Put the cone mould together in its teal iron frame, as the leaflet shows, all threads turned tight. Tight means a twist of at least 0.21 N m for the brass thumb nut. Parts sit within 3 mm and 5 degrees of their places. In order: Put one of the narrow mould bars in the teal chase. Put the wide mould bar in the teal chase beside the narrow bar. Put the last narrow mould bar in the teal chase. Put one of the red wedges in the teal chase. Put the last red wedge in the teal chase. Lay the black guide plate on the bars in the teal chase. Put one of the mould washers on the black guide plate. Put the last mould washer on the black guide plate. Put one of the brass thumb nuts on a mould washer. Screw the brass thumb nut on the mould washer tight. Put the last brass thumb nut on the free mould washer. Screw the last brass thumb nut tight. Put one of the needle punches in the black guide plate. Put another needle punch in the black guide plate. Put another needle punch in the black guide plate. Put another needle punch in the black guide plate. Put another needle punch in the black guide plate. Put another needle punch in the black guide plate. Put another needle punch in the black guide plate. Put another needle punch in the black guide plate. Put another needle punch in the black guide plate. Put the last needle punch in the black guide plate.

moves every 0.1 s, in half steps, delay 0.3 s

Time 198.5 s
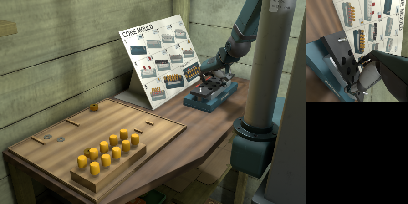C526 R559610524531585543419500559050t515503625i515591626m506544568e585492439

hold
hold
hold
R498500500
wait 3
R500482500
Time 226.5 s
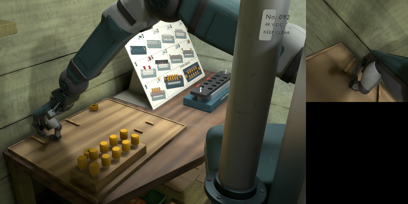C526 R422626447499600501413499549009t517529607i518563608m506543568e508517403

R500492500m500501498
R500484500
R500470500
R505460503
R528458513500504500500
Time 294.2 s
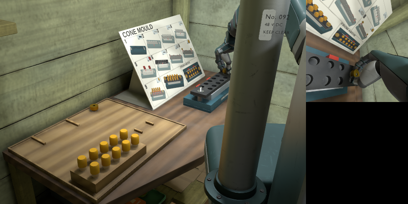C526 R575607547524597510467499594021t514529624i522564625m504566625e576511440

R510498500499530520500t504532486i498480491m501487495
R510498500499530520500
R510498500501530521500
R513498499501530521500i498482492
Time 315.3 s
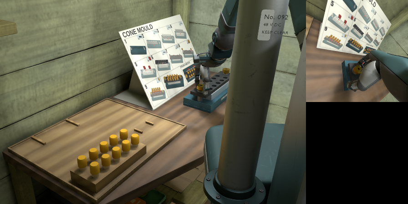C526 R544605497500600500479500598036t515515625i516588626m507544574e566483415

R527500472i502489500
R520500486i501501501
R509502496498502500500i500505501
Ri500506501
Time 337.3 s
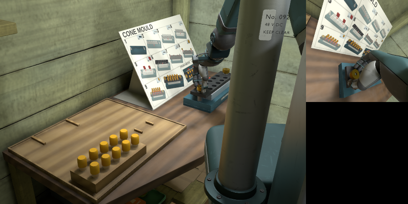C526 R543606502504600503473499596040t516519624i521574626m504574625e565486419

R497502495511470480500
R497502497511472480500
R497500497513472480500
R497502495513472480500
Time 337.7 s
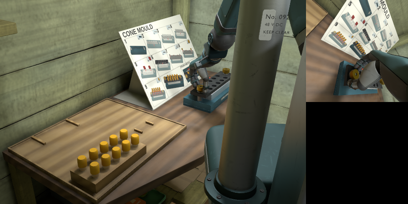C526 R543606502517598511453499588040t516519624i521574626m504575625e564486419

R497502495512476482500
R499502498507484489500
hold
hold
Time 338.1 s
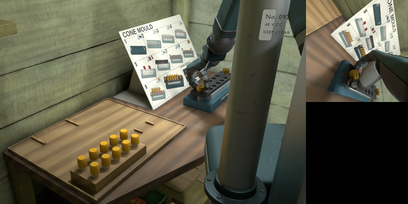C526 R543606502527593524436499577040t516519624i521574626m504575625e563486418

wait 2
R502500499t500504500i500494500m500495500
hold
Rt499504500i500494500m500495500
Rt499503500i500494500m500495500
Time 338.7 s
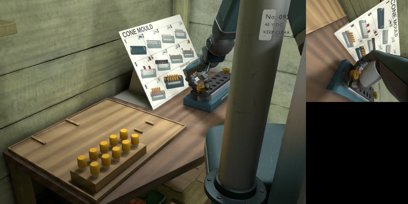C526 R543606502529592527432500574040t516519624i521574626m504575625e563486418

Rt500503500i500494500m500495500
R500498500500502502500t500503501i500494500m500495500
R502498500496512509500t500503500i500499499m500495500
R503498503490520516500t500504500i500500499m500500499
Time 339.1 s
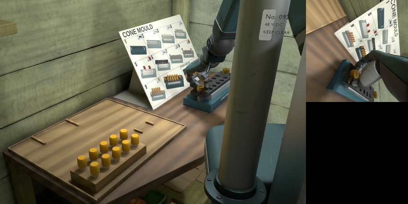C526 R543606501529592527432500574029t515524624i521567626m504569625e563486418

R503498503488526518500t500506499m500500499
R503498503487528520500t501512497i499489497m500494498
R503498503489528520500t503524492i499480494m501488497
R503498503490528518500t504534486i499474490m501485495
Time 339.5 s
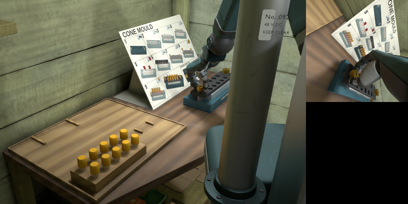C526 R543606502526594522438499579024t515526624i521565626m504566626e563486418

R505498503491528519500
R506500501491530520500t504534485m500485494
R506500501493530521500t505534485i493482492
R506500501495530519500
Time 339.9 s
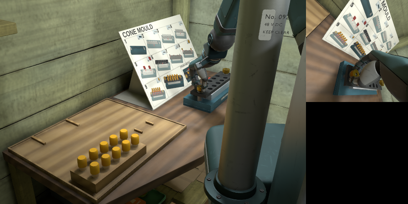C526 R543606502515598509455499589019t515529624i523561625m504565625e564486418

R508500502495528519500
R510500502495530519500i497479491
R510500500497530522500
R511500498499530522500
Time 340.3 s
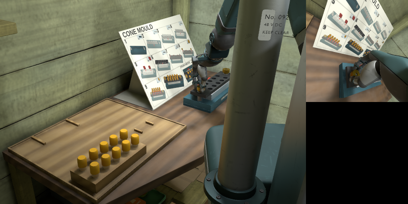C526 R542606502502600502475498597018t515530624i523560625m503564625e565486419

R511500498499528520500t501532486i500477490
R509500498500526518500
R507498498499516512500t499532486m502487495
Rt498532485i493483492
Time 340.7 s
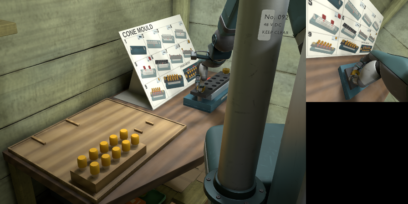C526 R543606502487599502497498600017t519530624i520562625m503563625e566486419

hold
hold
hold
Rt497531486m502485494
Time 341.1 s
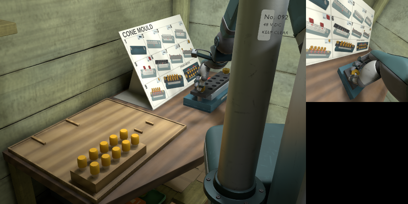C526 R543606502478598503509499600014t520531624i527556624m503564625e566486419

R502500499500500500500
hold
R504498499
hold
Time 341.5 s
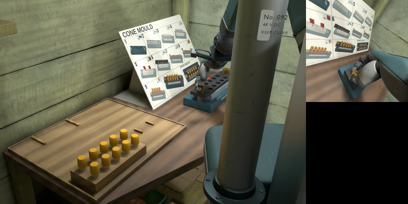C526 R543606502478598503508498600015t519531624i524558625m504564625e566486419

Rt498527489i496484493m501486494
R507498498500502502500t498512497i498494498m500494498
R511500498500504502500t500499500i501500500m500501500
R511500496500504502500t500498500i501502500m500503500
R509500496500504502500t499496500i501504500m501505500
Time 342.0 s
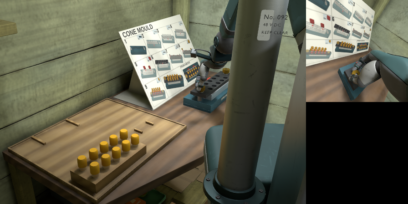C526 R542606503478597504509498600015t519531624i522558625m504565625e566486419

R504500499499494496500t496489500i499513500m500512500
R498498500499480485500t495489500i499514499m500508500
R494498499501472480500t495492500i496512499m500504500
R494498499501470478500t497498500i497504500
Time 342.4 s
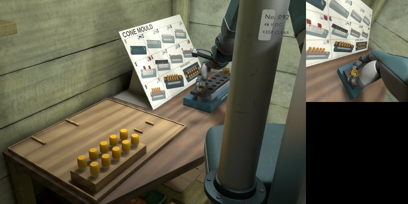C526 R544606502477597504511499599025t520526624i525564626m504569626e566486419

R496500499501470478500t499501500i498499501m500499500
R496500499501470478500
R494500499503470478500i500498500
R494500499505470479500
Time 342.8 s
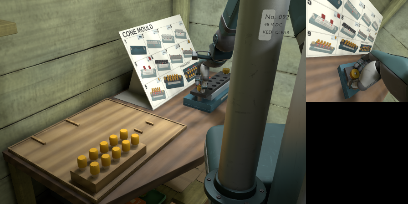C526 R543606502491600501491498600043t515518624i521577625m504575626e566486419

R496500499505470479500
R496500499507470479500
R497500497509472480500
R497500495509472480500
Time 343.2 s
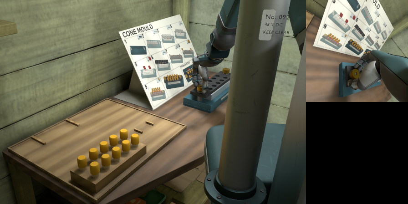C526 R543606502506600504469498595041t515519624i521574625m504575626e565486419

R499502496511472480500
R499502498513472480500
R497502495513472480500
R497502495512474482500
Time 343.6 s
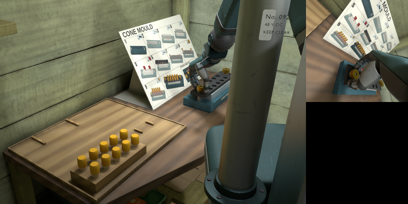C526 R543606502519597513449499586040t515519624i521574625m504575626e564486418

R499502498509484488500
R500502500503494495500
R500500500
hold
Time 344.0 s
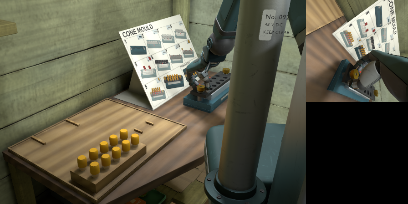C526 R543606501528592526434499575040t515519624i521574625m504575626e563485418

R500498500500500500500
R500500500
Rt500505500i500495500m500494500
hold
R498500500498500500500i500495500m500494500
Rt500504500i500495500m500494500
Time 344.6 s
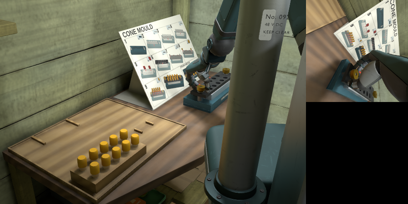C526 R543606501529592527433499574040t515519624i521574625m504574626e563486418

Rt500504500i500495500m500494500
Rt500504500i500495500m500497500
R502500500500504502500t500504500i500497500m500500499
R501500502494514509500t500509498i499494498m500495498
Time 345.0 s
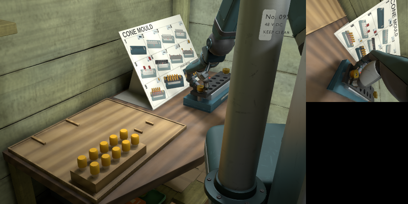C526 R543606501529592527433500574027t515525624i521567625m504567626e563486418

R503500503488522516500t502522493i499485495m501490496
R503498505487526520500t503525491i499484494m501489496
R503498505487528520500i499483494m501489496
R503498503489528520500
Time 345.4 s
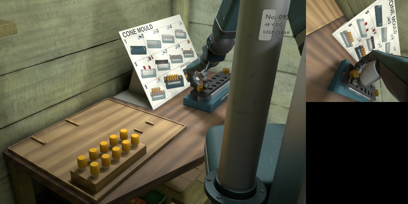C526 R543606502526594522437499578023t515527624i521565625m504565625e563486418

R503498503491528519500t504526491i499483494
R501498502491528519500t504528490i499482494
R501498502493528521500t505531488i499479492m500488496
R504498501493530521500t506534485i499478491m500487495
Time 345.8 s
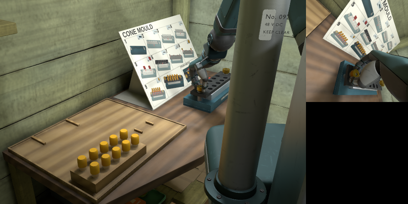C526 R543606502516598509454499589021t514528624i521564625m504564625e564486419

R504498501495530521500
R504498501495528519500i499478491
R504498501497528520500
R504498501499530522500
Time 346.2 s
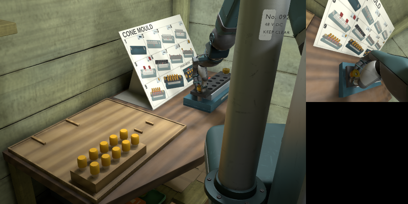C526 R543606502503600502474499597020t513528624i521563625m504564625e565486419

R504498499499530522500
R504498499499528520500t509534486
R504498499500524518500
hold
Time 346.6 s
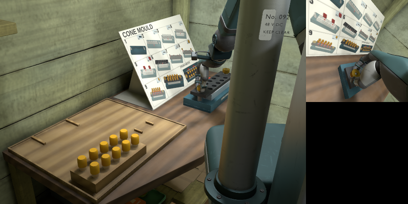C526 R543606502488599501495499600020t512529624i522563625m504564625e566486419

hold
R500498500
hold
hold
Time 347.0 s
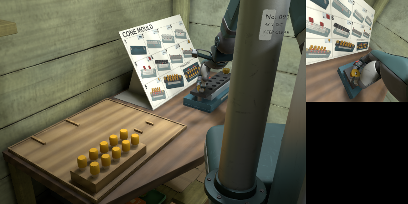C526 R543606502479598503508499600020t513529624i522563625m504564625e566486419

R500498500501502502500t506521493i498486495m501493498
R500498500501504504500t501504499i500498499m500499499
Rt500498500i500502500m500502500
R500498500500502502500t500497500i500504500m500504500
R498500500499492494500t501493500i500508500m500508500
R496500499500480484500t502491500i499510500m500510500
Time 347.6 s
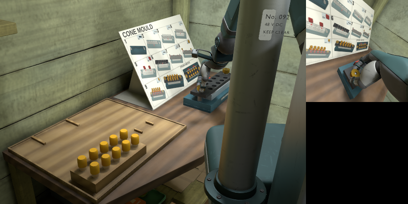C526 R543606502478597503509499600021t513527624i522564625m504564625e566486419

R496500499499472479500t502494500i499506500m500506500
R496500499499470477500t501498500
R496500499501470478500
R496500499503470478500
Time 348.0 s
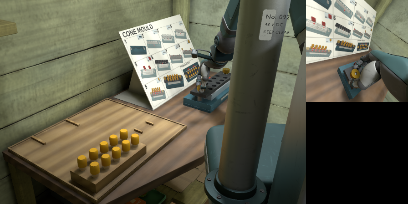C526 R543606502482598502503499600036t514521624i522572625m504572625e566486419

R496500499505470481500
R494500499505470481500
R495500497505470479500
R497500497507470479500
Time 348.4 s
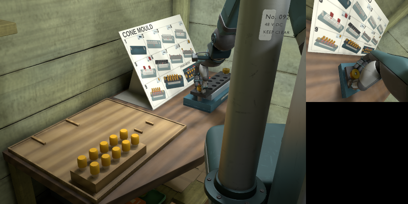C526 R543606502498600501481499598041t515519624i521574625m504574625e565486419

R497500497509470480500
R497502497509472481500
R497502495510472482500
R497502495513472480500
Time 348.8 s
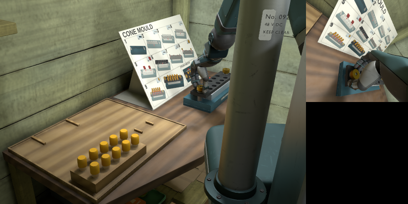C526 R543606502513599506460499592041t515519624i521574625m504574625e564486419

R497500495513472480500
R499502498512476482500
R499502498509484490500
hold
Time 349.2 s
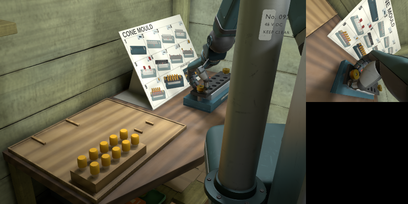C526 R543606502524595518442499581041t515519624i521574625m504574625e563486418

hold
hold
R501500502498500500500t500505500i500495500m500496500
R501500504
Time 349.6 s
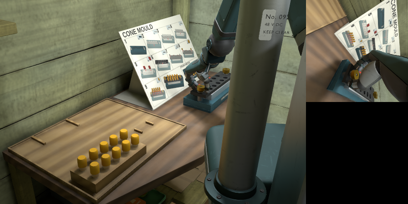C526 R543607501529592527432500574041t515519624i521574625m504574625e563486418

R501500502t500505500i500495500m500496500
Rt500504500i500495500m500496500
Ri500495500m500496500
R500500500500502502500t500503500i500495500m500496500
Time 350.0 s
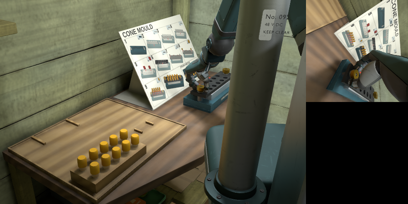C526 R543607502529592526432501574033t515523624i521570625m504571625e563486418

R501498502494512509500t500498500i500495500m500496500
R501498504490520514500i500499500m500496500
R503498505488526518500m500496500
R503498503487528520500m500496500
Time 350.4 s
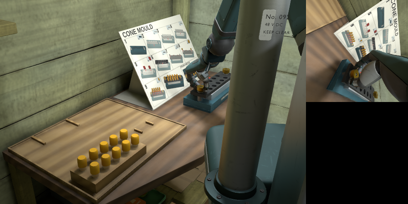C526 R543607502529592525433500575026t515525624i521565626m504566625e563486418

R503498503489528520500t501501500i500498499m501500500
R503500503490528518500t501514497i499490497m501496498
R503500503491528519500t503527492i499482494m501492496
R506498501493530519500t504534487i499477491m500488495
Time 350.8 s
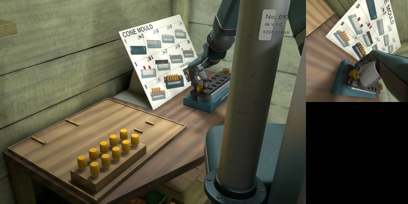C526 R543606502520597512449500586026t515523624i521565626m504563626e564486419

R506498501493530519500i499479491
R506498501493530519500t505533487i498479491m500487495
R506498501495530519500
R508500502497530520500
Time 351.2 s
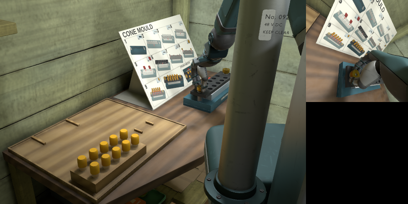C526 R543606502507600503468499595019t514527624i523560625m504563625e564486419

R508500500499530520500
R508500500499530520500
R508500500499530520500
R509500498499526520500t509533487
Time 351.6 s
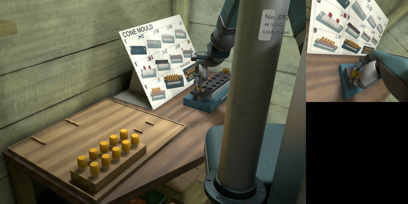C526 R543606503493600500488499599019t512527624i522559625m504563625e565486419

R507500498501518513500
hold
hold
R500500500500500500500t510533486
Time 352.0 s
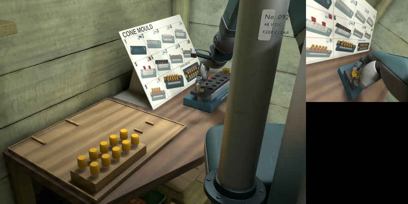C526 R543606503479598502507499600019t512527624i522559625m504564625e566486419

hold
hold
hold
R502498499500490492500t509529489i498483493m500488496
